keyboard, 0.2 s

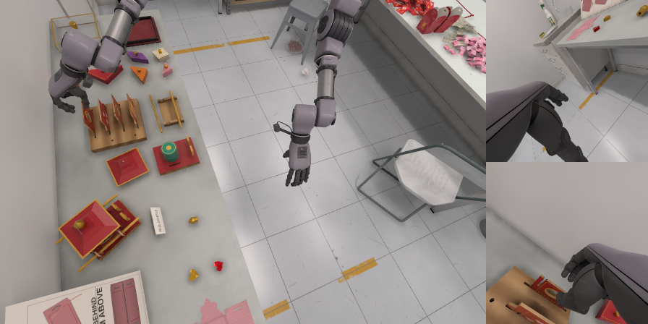R -490 646 482, 0 100 0, -93 0 -36, 27, tips 15 26 124, 22 68 125, 5 68 125, -11 40 66, -27 38 59. L 251 755 332, 0 100 0, -9 0 100, 96, tips 15 12 123, 26 -105 124, 5 -106 125, -16 -106 122, -40 -102 103. Base. Camera 1570, 9 90 42, 99 -10 0

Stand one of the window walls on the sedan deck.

R> f15 w1 x6 thumb 0 4 0 index -1 -5 0 middle 0 -5 0
